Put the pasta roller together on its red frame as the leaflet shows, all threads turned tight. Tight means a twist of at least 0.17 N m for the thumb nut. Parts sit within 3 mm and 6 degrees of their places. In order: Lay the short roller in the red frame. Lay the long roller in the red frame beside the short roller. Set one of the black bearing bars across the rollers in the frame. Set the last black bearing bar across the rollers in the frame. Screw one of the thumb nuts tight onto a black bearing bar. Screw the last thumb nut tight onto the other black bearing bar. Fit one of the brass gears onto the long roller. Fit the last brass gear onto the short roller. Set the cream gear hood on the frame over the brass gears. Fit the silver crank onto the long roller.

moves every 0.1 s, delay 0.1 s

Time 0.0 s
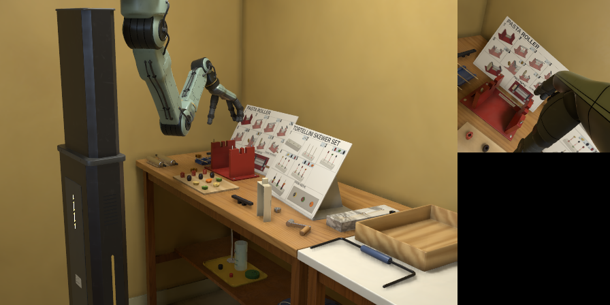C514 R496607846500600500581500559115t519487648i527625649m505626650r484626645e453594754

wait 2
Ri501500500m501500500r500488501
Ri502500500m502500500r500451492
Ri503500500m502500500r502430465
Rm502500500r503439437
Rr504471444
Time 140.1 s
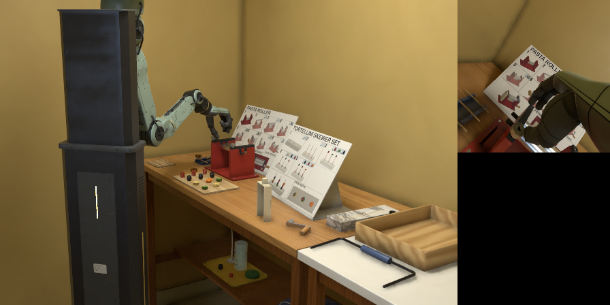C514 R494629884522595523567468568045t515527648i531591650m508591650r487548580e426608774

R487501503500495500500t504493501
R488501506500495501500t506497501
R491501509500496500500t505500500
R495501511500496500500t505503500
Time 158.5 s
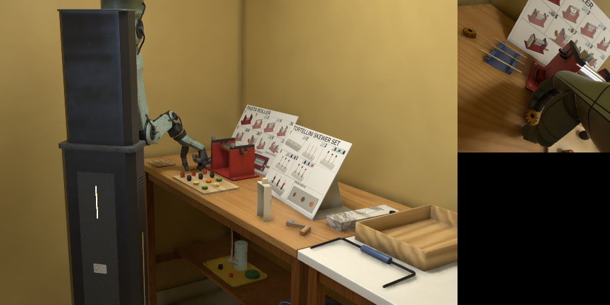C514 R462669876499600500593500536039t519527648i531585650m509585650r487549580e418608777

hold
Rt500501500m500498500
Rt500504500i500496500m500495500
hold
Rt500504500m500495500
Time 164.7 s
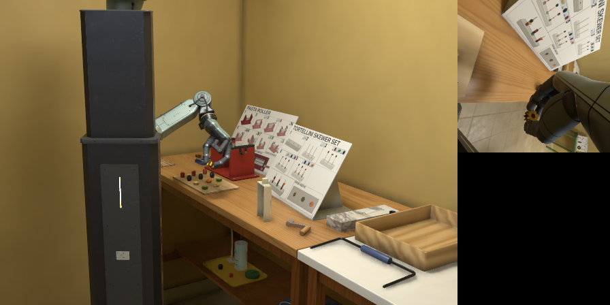C514 R486636775468574440595525480019t518536648i530575649m506575650r487551567e405613771

B552503563
B554503564
B554504565
B553503564
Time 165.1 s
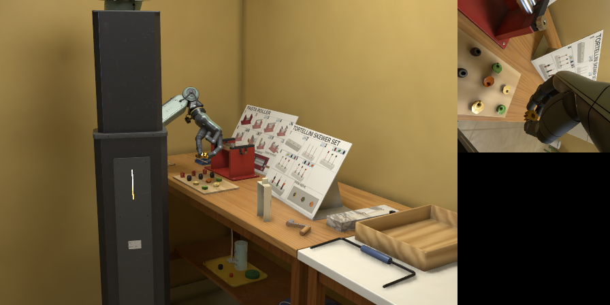C514 R477636813481574435597525500019t518536648i530575649m506575650r487551567e399613793

B551503561
B550503560
B547503556
B543503551
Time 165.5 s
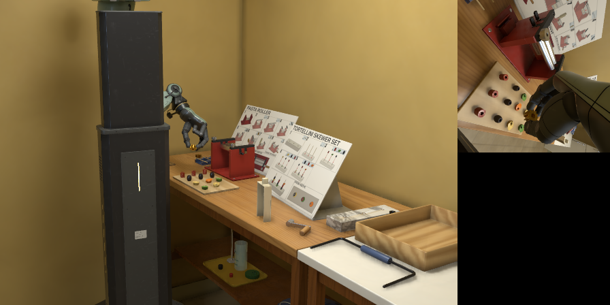C514 R464636844493573433596525516019t518536648i530575649m506575650r487551567e389613813

B538502546
B534502540
B529502534
B523501527
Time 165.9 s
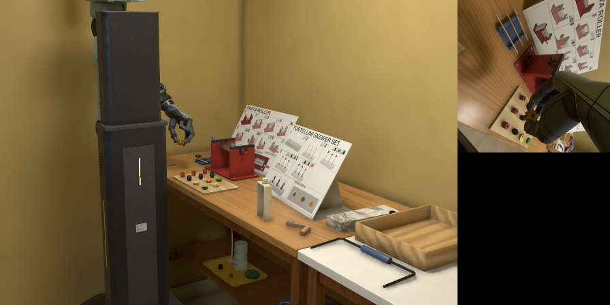C514 R446636871504573432592525532019t518536648i530575649m506575650r487551567e379613827

B518501519
B512501514
R502500499
hold
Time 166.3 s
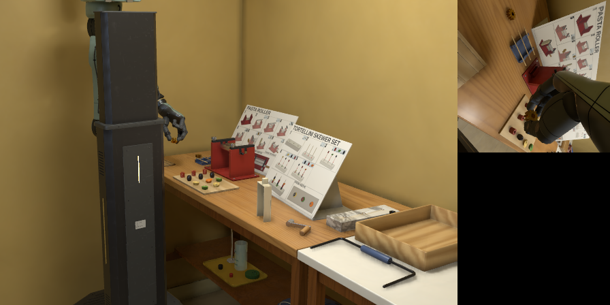C514 R440636880507573433590524537019t518536648i530575649m506575650r487551567e373613833

hold
R500499499
Rm501481491
R499500501
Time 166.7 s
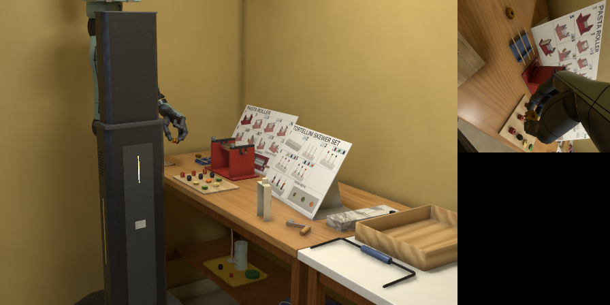C514 R440636879507574433590525537019t518536648i530575649m506575650r487551567e373613833

hold
hold
R507502505496497502500 B500500500
R515504511491494505500
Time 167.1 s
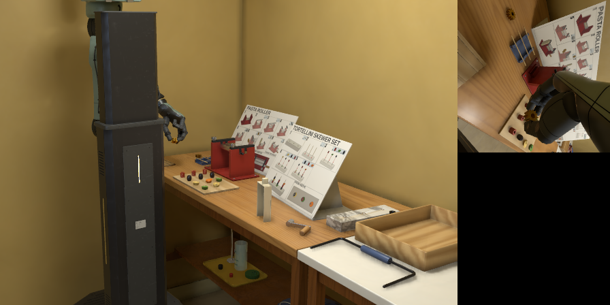C514 R440636880508573432589525537019t518536648i530574649m509575650r487551567e373613833

R524506518486491508500
R530508523482487510500i498483494
R530509523481485511500
R528509519481485511500
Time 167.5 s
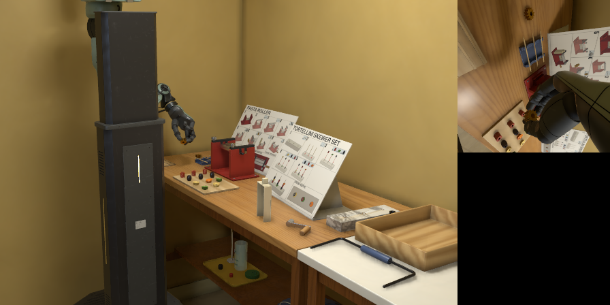C514 R452638887511556418578547542019t518536648i531574649m510575650r487551567e381613847

R525508517481485511500
R523507516481485511500
R523507517481485511500t505536485m497480490
R524508518481485511500
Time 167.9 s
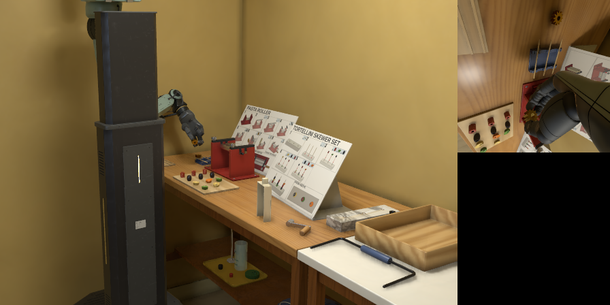C514 R464641894523532408558572539019t517536648i531574649m510575650r487551567e391609862

R524508519481485511500
R525508520482486511500
R524507519484487510500
R524507518486488509500
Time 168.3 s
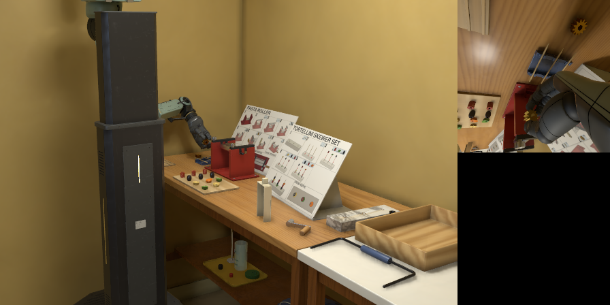C514 R476644903539509408536590524019t518536648i531574649m507575649r487551567e400603876

R521506512489491507500
R516503502494494504500
R510501496498497502500
R504500496
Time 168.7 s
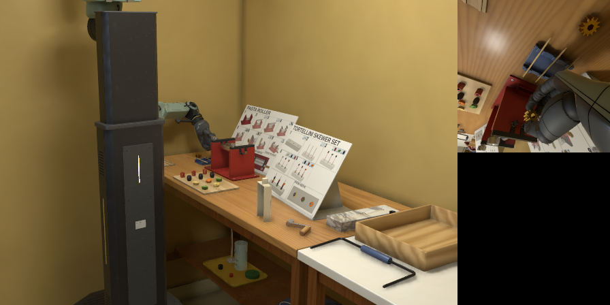C514 R485645907549500413525596514019t518536648i531574649m507575649r487551567e407596885

hold
hold
R500500501t506536485
R500500498501499498500
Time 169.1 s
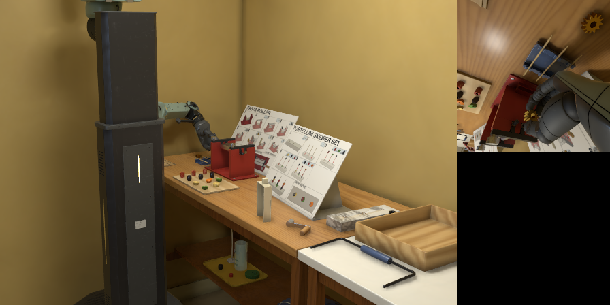C514 R485645906549500413525596514019t518536648i531574649m507575649r487551567e407596884

R500499493503499494500
R500500487506499490500
R501500483509499486500
R502500482509499485500
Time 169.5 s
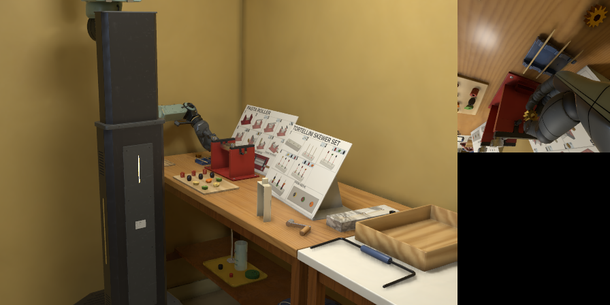C514 R486645902550500414536591521019t519536648i531574649m507574649r487551567e403600879

R503500484506499489500
R504500487503499494500
R504500491
R503500495
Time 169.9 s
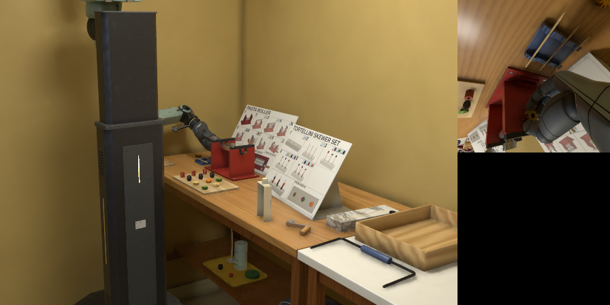C514 R487645896552501414548583529019t519536648i531574649m507574649r487551567e398606869

R501500497500500500500
R500500499
hold
hold
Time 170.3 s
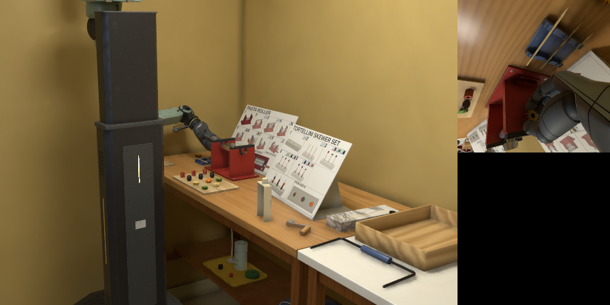C514 R488645895552501414548583530019t520536648i532574649m507574649r487551567e397606868

R500500500498500503500
R500500500496500506500
R500500500493500510500i496481493m500481491
R500499499491501514500
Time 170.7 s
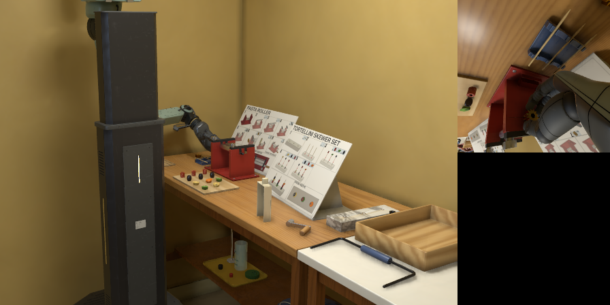C514 R488645895552500414542587526019t520536648i532574649m507574649r487551567e398606869

R502499498492501514500
R502499496493500512500
R502499495496500507500
R503500494
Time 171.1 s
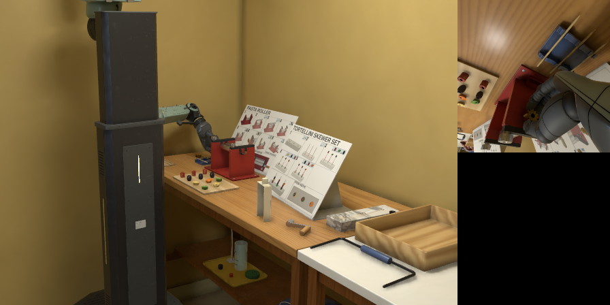C514 R489645894552500414524596515019t520536648i531575650m508574649r487551567e403603874

R503500493
R502500495
hold
R500500499500500500500
